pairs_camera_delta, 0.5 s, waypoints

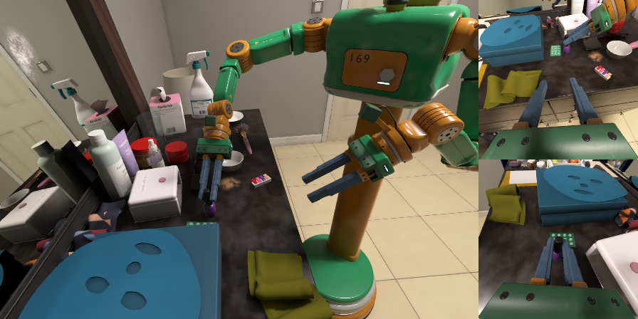R -73 83 557, -10 93 -36, -98 -4 18, 16. L 144 54 481, -79 50 37, 2 -57 82, 44. Camera 436, -6 -83 -56

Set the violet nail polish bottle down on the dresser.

R: position x=+0 y=+2 z=+1 rotation rx=+0.5 ry=+0.0 rz=-0.3 grip=-16 | L: position x=-2 y=+0 z=-1 rotation rx=+0.2 ry=-0.5 rz=+0.6
